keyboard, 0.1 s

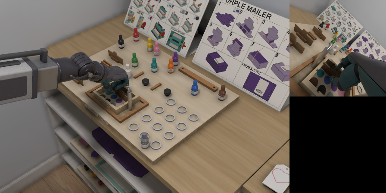R -125 809 946, 11 99 6, 67 -12 74, 0, tips 21 33 123, 21 64 123, 5 29 74, -9 31 82, -18 33 72. Base. Camera 868, -2 67 75, 100 3 0

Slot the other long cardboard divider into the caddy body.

-
